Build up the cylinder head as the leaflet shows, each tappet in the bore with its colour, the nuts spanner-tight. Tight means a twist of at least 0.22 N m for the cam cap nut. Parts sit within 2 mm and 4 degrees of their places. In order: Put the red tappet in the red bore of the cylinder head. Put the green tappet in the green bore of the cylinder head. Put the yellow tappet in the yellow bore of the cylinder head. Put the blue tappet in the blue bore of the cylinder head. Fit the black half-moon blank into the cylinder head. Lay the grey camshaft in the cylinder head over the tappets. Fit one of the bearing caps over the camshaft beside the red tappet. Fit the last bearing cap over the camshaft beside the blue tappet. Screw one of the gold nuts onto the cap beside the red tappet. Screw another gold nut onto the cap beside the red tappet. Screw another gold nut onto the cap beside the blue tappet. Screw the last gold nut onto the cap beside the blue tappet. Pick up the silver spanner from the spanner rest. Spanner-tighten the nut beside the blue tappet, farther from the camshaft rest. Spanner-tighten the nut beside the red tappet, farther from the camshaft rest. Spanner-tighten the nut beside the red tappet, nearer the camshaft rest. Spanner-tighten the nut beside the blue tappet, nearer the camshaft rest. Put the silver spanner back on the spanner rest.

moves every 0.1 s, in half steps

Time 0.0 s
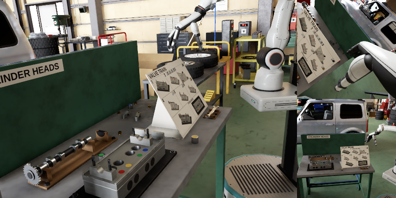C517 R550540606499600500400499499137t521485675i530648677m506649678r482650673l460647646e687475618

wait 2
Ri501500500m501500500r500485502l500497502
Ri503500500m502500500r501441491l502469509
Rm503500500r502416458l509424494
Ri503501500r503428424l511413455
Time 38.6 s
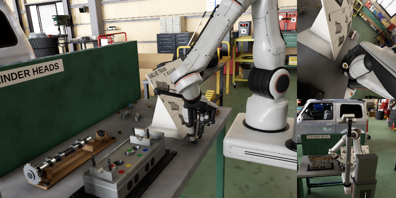C517 R539610482500600499549501587019t521546677i534586679m509587677r486560580l469559572e596475483

R500498500
R500486494500498500500
R497472484502494499500t502510498i499493498m500497499
R486458460504486499500
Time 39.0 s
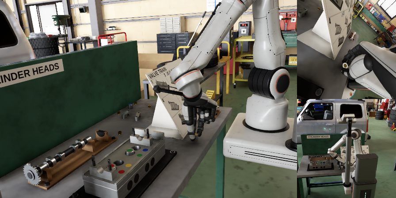C517 R539607480500600500547500588019t521546677i534586678m509587677r485561580l469560572e597475483

R474448437505476496500t502511498
R460442416507466495500t502512497i498492498
R451444407508460497500t502514496m500496498
R438446401506456500500i498491497m500495498
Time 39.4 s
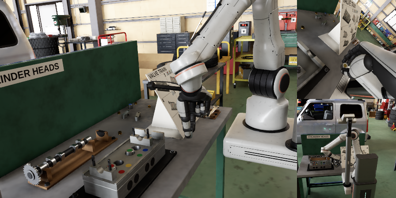C517 R529594461502600506521494598019t521547677i534587679m509587678r485561580l469560572e595476478

R430452402504452501500
R423460406502448499500t503513496
R414466411499446503500
R408476418497446503500
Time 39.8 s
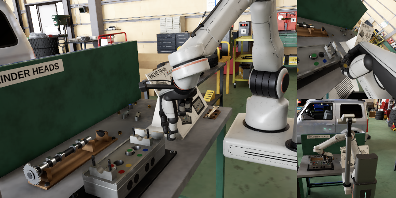C517 R511586441499600508483492598019t521546677i534586678m509587678r485561580l469560572e590479470

R401482422496444501500
R393492431494444500500
R387500442492444501500
R389510456489448500500
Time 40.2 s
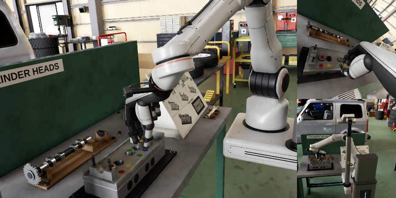C517 R488585426499600505445495583019t522546677i534586678m509587678r485561580l469560572e583483464

R396518469489456500500
R418520482491468499500
R445518494494480500500
R473508501494490502500
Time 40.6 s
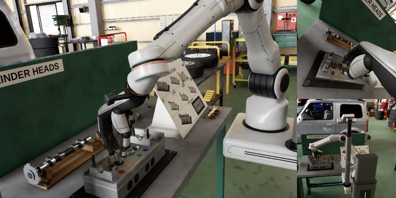C517 R473589422501600500429501570019t522546677i534586678m509587678r485561580l469560572e575486462

hold
hold
Rt502512497i498492498m500496499
R500500500501500502500t502510498i498493498m500497499
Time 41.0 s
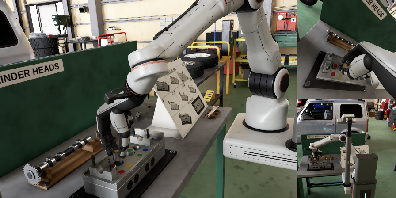C517 R472589422500600499429501570019t522546677i534586678m509587678r485561580l469560572e575486462

hold
hold
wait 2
R503498501
R503496501
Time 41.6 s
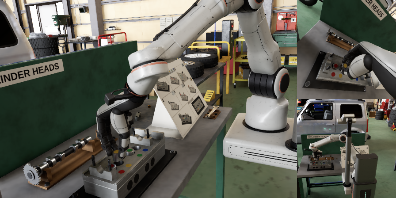C517 R472589422500600499429500570020t522546677i534587679m509587678r485561580l469560572e575486462

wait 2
R503498501
hold
R503500501
R503510501
R503522503498500501500
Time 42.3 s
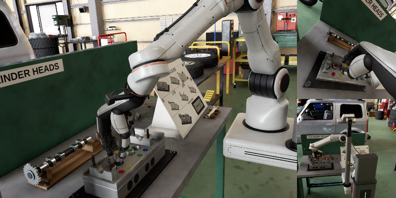C517 R472590422500600499429500570020t522546677i534587679m509587678r485561580l469560572e575486462

R503524503
R503520503
R503510501
hold
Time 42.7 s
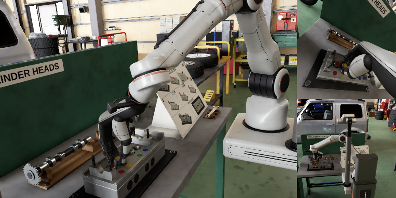C517 R472595422500600499429501570020t522546677i534587679m509587678r485561580l469560572e574487462

hold
hold
hold
Rt501505499i499496499m500498499
Rt499500500i500499500m500499500
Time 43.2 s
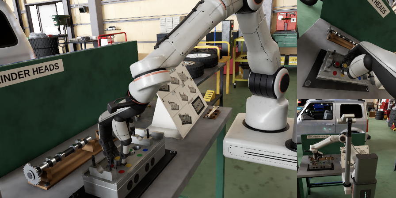C517 R472595422500600499429501570020t522546677i534587679m509587678r485561580l469560572e574487462

Rt500499500i500501500m500501500
Rt500499500i500502500m500502500
Rt500498500i500503500m500503500
Rt500498500i500503500m500503500
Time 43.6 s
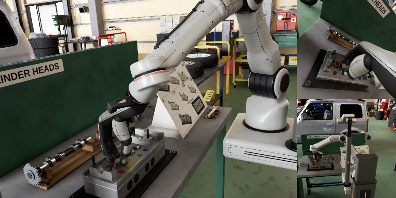C517 R472595422500600499429501570024t521544677i534589679m509589678r485561580l469560572e574487462

Rt500495499i500506499m500505500r500497504l501498504
Ri500504499m500503500r501495505l500498504
Rr500498508l501497508
Rt500499500i499500500r500499505l500499505
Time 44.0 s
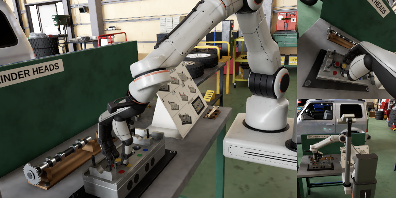C517 R473595422500600499429501570033t521539676i534594678m509593678r486557585l469557577e574487462

Ri500499500r500500504l501500505
Ri500499500r500500503l501500502
Rt500501500r500500503l501500502
Rr500500503l500500502
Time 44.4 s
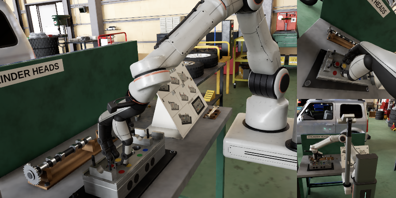C517 R472595422500600499429501570033t521539677i534593678m509593678r486557590l470557582e574487462

Rr500500503l500500502
R501490502r500500503l500499502
R502474499
R502468499l501499501
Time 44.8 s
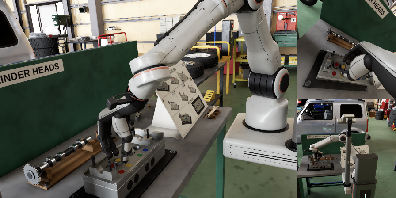C517 R473593422500600499429501570032t521540677i534593678m509593678r486557594l469556584e575486462

R503472501
R501484504
hold
hold
hold
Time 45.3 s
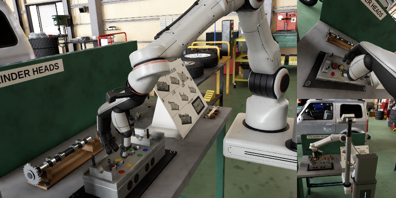C517 R473589423500600499429501570032t521540677i534593678m509593678r486557594l470556585e576486463

R503498501t500498500i500503501m500499499
Rt499487503i498516504m499489492
Rt499468503i494535503m498471466
Rt501458501i494541500m499469442
Rt501459496i491537495m501482446
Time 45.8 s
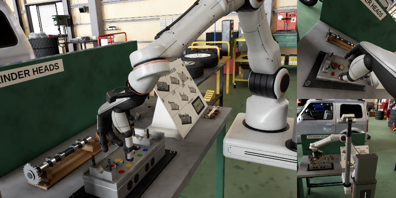C517 R473589423500600499429501570063t521511680i529626682m507564644r486557594l470556585e576486463

Rt501473495i493522494m501499465
Rm501501485
Rm500500493
Ri499502500m500499496
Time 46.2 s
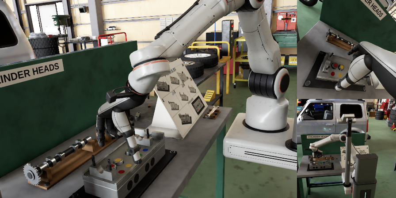C517 R473589423500600499429501570099t522485675i522648676m509562607r486557594l470556585e576486463

hold
hold
hold
hold
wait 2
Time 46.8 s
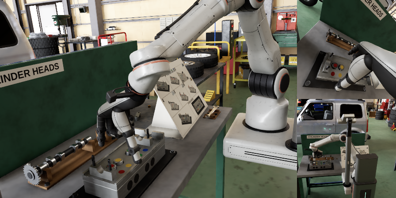C517 R473589423500600499429501570100t521484675i522649676m508561605r486557594l470556585e576486463

R501484515t500506502i500493502
R500466532t500512502i500487502
R501446552t500516501i500483501
R501432570i500488500
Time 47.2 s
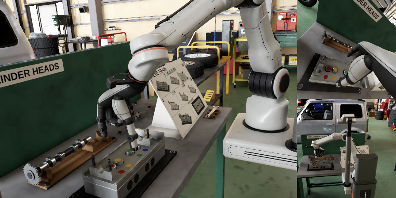C517 R473582429499600498428501570081t522496677i522635678m508561605r486557594l470556585e579483467

R499422581t500509499i500489499
R499418587t500510500i500488500
R499418587t500513500i500487500
R499418587t500513500i500486500
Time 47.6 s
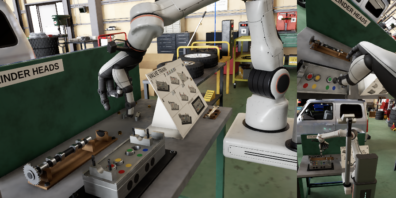C517 R472563449499600498428501570058t522511677i522618678m508561605r486557594l470556585e588478478

R500416585t500511500i500487500
R501414587t500510500i500488500
R501414587t500510500i500489500
R498416585t500510500i500496500
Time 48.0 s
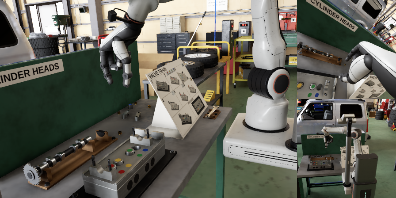C517 R472544468499600498428501570037t522524677i522603678m508561605r486557594l470556585e596475485

R500422578t500510500i500496500
R501428570t500499500i500499500
R501448552t500502499i500493499m500501499r500500498l500500499
R502468535t499503500i499497500m500501500r500501500l500500501
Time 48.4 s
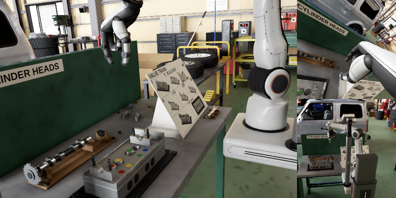C517 R471531482499600498428501570031t522528676i522600678m508562604r486557593l470556584e599474487

R502484518t500504500i500499500l501500500
Rt500508499i500496499m500500498r500501498l500500498
Rt500502500i499499500m500500501r500499500l501500500
Rt500503500i500497500m500500501r500499500l500500499
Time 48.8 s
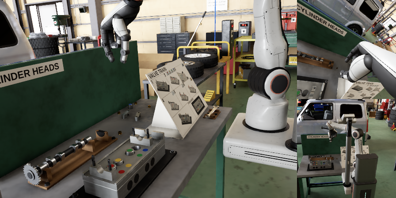C517 R471530483499600499428501570024t521535676i522598677m509562604r486557593l470555584e600474488

Rt500499501i499502501r500500502l500500501
R503492501t500503500i500497500m500501500r500501500e500492500
R503478501t500499500i500501500m500500501r500500501l500500501e500478500
R503462501e500464500
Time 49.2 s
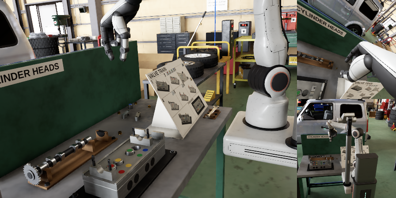C517 R471528483499600499428501570023t522536676i522598678m509562604r486557593l470556584e600472488

R503450501e500458500
R503444501i499500500e500458500
R503452501e500460500
R503460503e500460500
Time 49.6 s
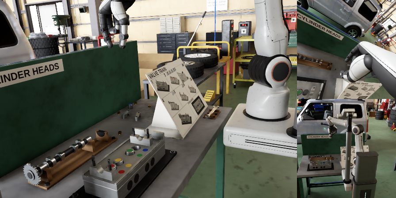C517 R472516483499600499428500570026t521534676i521599678m509562606r486557594l470555585e600463488

R503460503e500460500
R503456501e500460500
R503460501e500460500
R503460501e500460500
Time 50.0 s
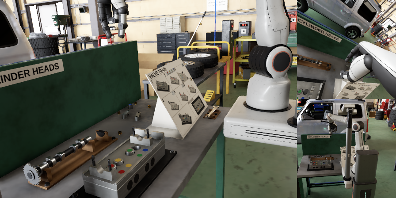C517 R472508483499600499428501570026t521534676i521599678m509562606r486557594l470555585e600454488

R503462503e500460500
R503470503e503460501
R503484501e503472501
hold
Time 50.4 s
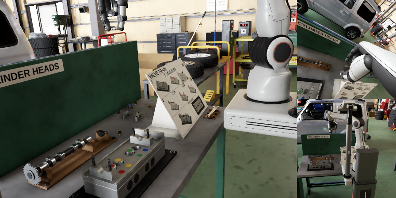C517 R472502483499600499428501570026t521534676i521599678m509562606r486557594l470555585e600446488

hold
hold
hold
R510496509499508498500
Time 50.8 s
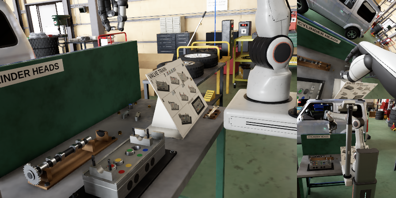C517 R472502483500600499429501570026t521534676i521599678m509562606r486557594l470555585e600446488

R517494519500520494500
R524496532501532491500
R529502541500544487500
R532508550499552485500
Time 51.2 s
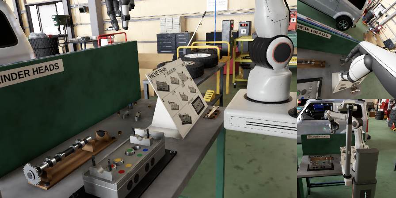C517 R477502490506600497451506587026t521534676i521599678m509562606r486557594l470555585e596447487

R532512555499554484500
R531516557498554484500
R528518556497552484500
R527522558495554487500
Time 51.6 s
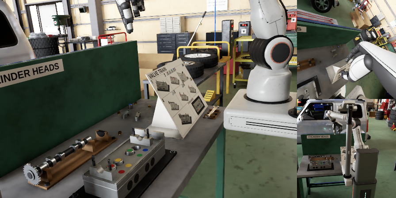C517 R484506501513599489490512599026t521534676i521599678m509562606r486557594l470555585e587449487

R526524561495554487500
R524526562493552487500
R524530564493554487500
R522532564494556489500
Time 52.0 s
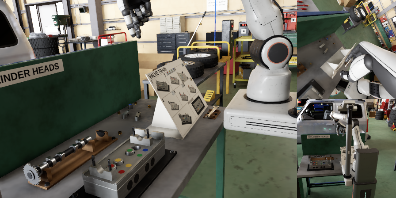C517 R488512514514597478532516593026t521534676i521599678m509562606r486557594l470556585e578452491

R520534563493554492500
R520536563493552492500
R520538563493554492500
R517540562494554494500
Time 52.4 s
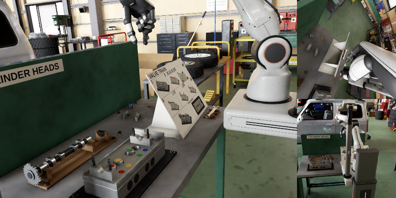C517 R491519525509595469563519575026t521534676i521599678m509562606r486557594l470556585e570456498

R516542564492554494500
R515544562492554496500
R512544559492552496500
R510548560492552496500
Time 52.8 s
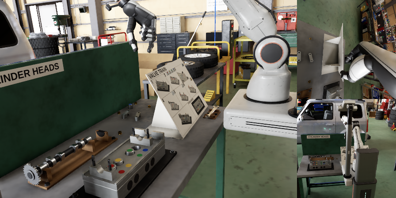C517 R493529538498592462588520542026t521534676i521599678m509562606r486557594l470556585e564461508

R507550563493554498500
R506550559495554498500
R506552559496554499500
R501554559494552500500
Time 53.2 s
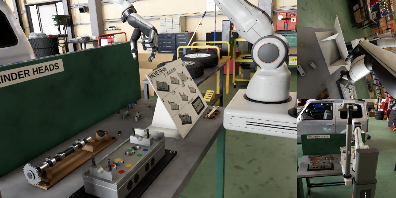C517 R492542553482590461598519497026t521534676i521599678m509562606r486557594l470556585e560468520

R499556558494554500500
R495558559494554500500
R493560558494554500500
R490562556492554501500
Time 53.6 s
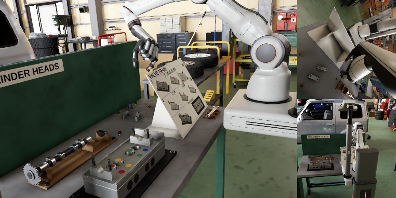C517 R490555566468589466589515456026t521534676i521599678m509562606r486557594l470556585e559476532

R488566555492556503500
R483566555492556503500
R481566553492554503500
R476570553492554503500
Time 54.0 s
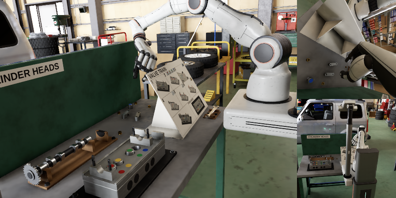C517 R485571579457587476563510423026t521534676i521599678m509562606r486557594l470556585e559486543

R474572552493554505500
R468574549491554505500
R466576548491554505500
R463578545490552508500
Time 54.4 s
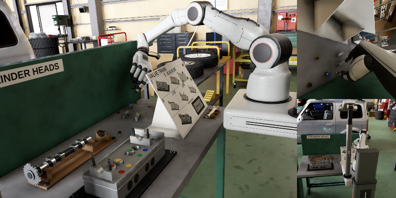C517 R478588590450586488528502404026t521534676i521599678m509562606r486557594l470556585e559497552

R461574539491550510500
R464560532494540508500
R473540520496526508500
R484520510500514506500
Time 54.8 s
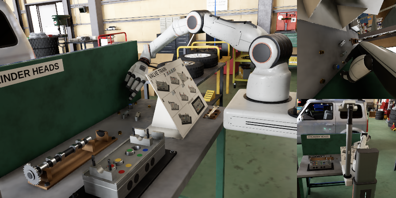C517 R471599597445584495503496400026t521534676i521599678m509562606r486557594l470556585e560506557

hold
hold
hold
hold
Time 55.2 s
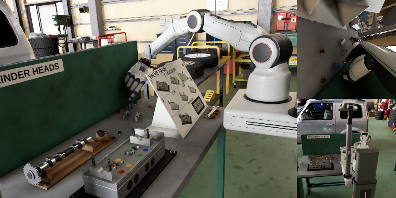C517 R470600597444583497501497400026t521534676i521599678m509562606r486557594l470556585e560506557

hold
hold
R501498496
R500498494
hold
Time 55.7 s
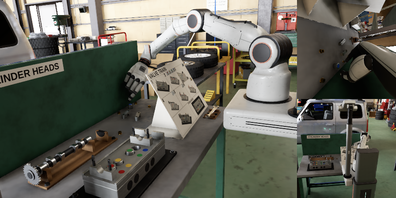C517 R470600597444583497501497400026t521534676i521599678m509562606r486557594l470556585e560505557

hold
hold
R501512497
R501528496498500501500
R498532494
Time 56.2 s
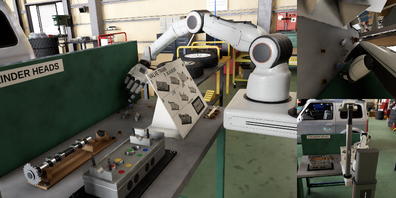C517 R470603596444583497501497400026t521534676i521599678m509562606r486557594l470556585e559507557

R499528496
R501524497
R502522499
R502512499
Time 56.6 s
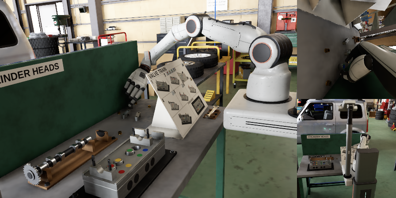C517 R469609596444582496501496400026t521534676i521599678m509562606r486557594l470556585e558511558

R501502497
hold
hold
R502498499
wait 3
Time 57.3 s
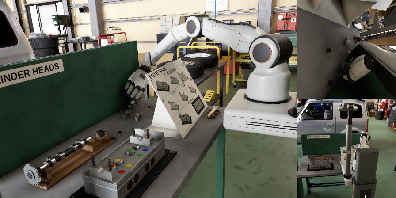C517 R469610596443582496501497400026t521534676i521599678m509562606r486557594l470556585e558511558

R500498500t500505500i500495500
R500500500
hold
Rt500504500i500495500
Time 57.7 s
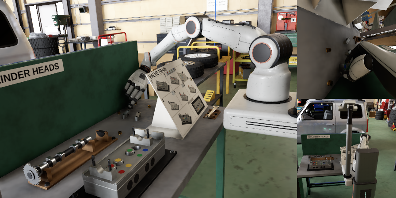C517 R469610596444582496501496400019t522539676i522595678m509561606r486557594l470556585e558512558

R502498499i500495500
Rt500503500i500495500
Rt500504500i500495500
Ri500495500
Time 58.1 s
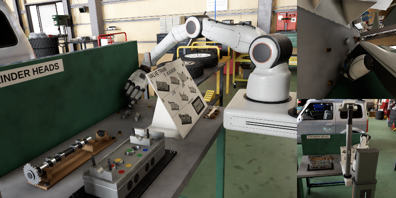C517 R469610596443582496501497400012t522542677i522590678m509561606r486557594l470556585e558512558

Rt500504500i500495500
Rt500502499i500497499r500500499
Rt500507498i501493497m500500497r500501497l500500497
Rt501511497i502489496m500499495r500500496l501500496
